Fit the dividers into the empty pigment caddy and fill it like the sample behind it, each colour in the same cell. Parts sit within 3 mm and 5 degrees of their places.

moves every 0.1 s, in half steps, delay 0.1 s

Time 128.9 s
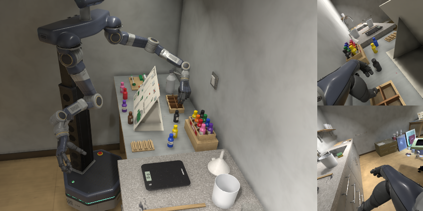C532 R420729483573564475468500405096t515488623i521606624m504606625r487607622l472604602e415714592 L550736646480597485484512598040t515481624i524426626m507425625r490460566l479461559e497668719

L481460401483490514500e512506467
L480466399486480512500e507506476
L479474398491472509500e507500480
L481482397498466508500e512490475
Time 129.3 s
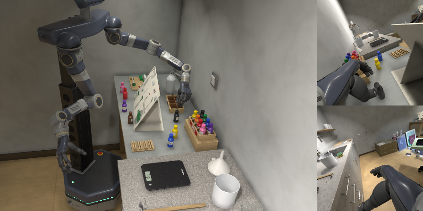C532 R420729483573564476468500405096t515488623i521606624m504606625r487607622l472604602e415714592 L547728624472591470475523594040t515481624i524426626m507425625r490460566l479461559e500669712

L484492395506466511500e523476454
L490500392513470511500e531460427
L495512394521476509500e533452396
L503518403525482509500e522456379
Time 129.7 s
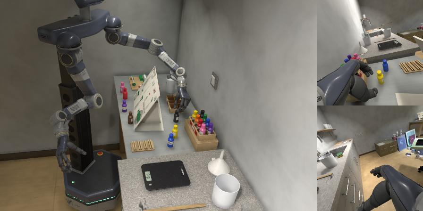C532 R420729483573564475468500405096t515488623i521606624m504606625r487607622l472604602e415714592 L544726601472590467452517586040t515481624i524426626m507425625r490460566l479461559e504664701

L505512429522488507500e509470395
L502506458514492504500e501484429
L501502481507496501500
L499502494
